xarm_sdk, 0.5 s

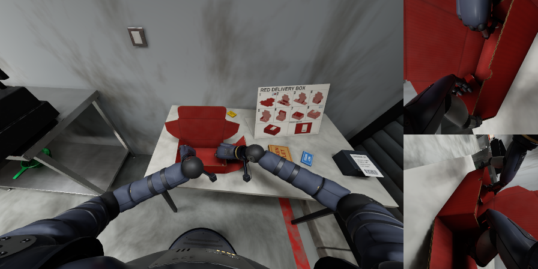R 528 -79 27, 52 2 -85, 4 100 5, 0, tips 13 34 108, 20 48 106, 6 46 59, -10 43 56, -22 42 51. L 458 118 68, 11 54 -83, -98 21 1, 64, tips 14 -7 125, 20 -80 125, 4 -92 125, -13 -88 121, -28 -90 108. Base. Camera 126 5 647, 66 4 -75, 6 -100 0
right.set_servo_cartesian([528.4, -79.0, 27.3, 176.7, 31.2, 175.7])
right.set_gripper_position(0)
right.move_thumb(12.8, 34.1, 107.9)
right.move_index(19.9, 47.8, 105.6)
right.move_middle(6.2, 45.8, 59.4)
right.move_ring(-9.8, 42.6, 55.7)
right.move_little(-22.0, 41.8, 51.1)
left.set_servo_cartesian([458.2, 118.5, 68.4, 179.5, 33.5, -102.6])
left.set_gripper_position(568)
left.move_thumb(14.0, -6.9, 124.8)
left.move_index(20.5, -80.1, 125.3)
left.move_middle(4.1, -91.9, 125.1)
left.move_ring(-12.7, -88.1, 121.3)
left.move_little(-27.8, -89.9, 108.5)
base.move(0.0, 0.0, 0.0)

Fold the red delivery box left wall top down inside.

right.set_servo_cartesian([528.7, -79.6, 20.4, 176.7, 30.6, 175.7])
right.move_thumb(18.0, 46.6, 100.1)
right.move_index(20.8, 42.7, 101.7)
right.move_middle(6.1, 45.4, 62.5)
right.move_ring(-9.9, 42.6, 55.5)
right.move_little(-21.6, 41.9, 51.3)
left.set_servo_cartesian([455.0, 127.3, 63.6, 182.0, 32.2, -103.2])
left.set_gripper_position(824)
left.move_thumb(14.6, 7.9, 123.9)
left.move_index(20.6, -100.9, 124.7)
left.move_middle(3.5, -102.7, 124.9)
left.move_ring(-12.5, -104.5, 121.4)
left.move_little(-27.8, -100.0, 104.4)
